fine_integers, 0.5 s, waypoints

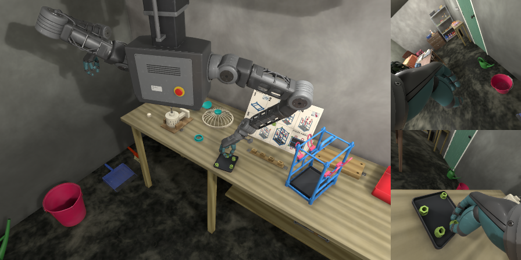R 94 -258 24, 0 0 -100, -32 95 0, 10, tips 16 34 124, 23 57 124, 6 61 125, -10 40 64. L 113 522 453, -1 1 -100, 95 -30 -1, 26, tips 15 -26 124, 24 -68 126, 6 -67 125, -10 -40 66. Base. Camera -968 -420 1078, 74 25 -63, 29 -96 -3
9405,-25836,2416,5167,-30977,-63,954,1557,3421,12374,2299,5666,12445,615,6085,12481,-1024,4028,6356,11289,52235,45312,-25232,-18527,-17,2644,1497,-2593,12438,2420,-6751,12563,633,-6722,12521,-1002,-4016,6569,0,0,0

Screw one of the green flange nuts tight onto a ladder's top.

9430,-25887,2497,5167,-30977,-66,0,1542,4072,12206,2259,5418,12355,603,5675,12285,-1024,4133,5867,11300,52257,45324,-25232,-18528,-17,2682,1511,-2514,12449,2427,-6836,12579,633,-6813,12548,-1004,-4063,6535,0,0,-1
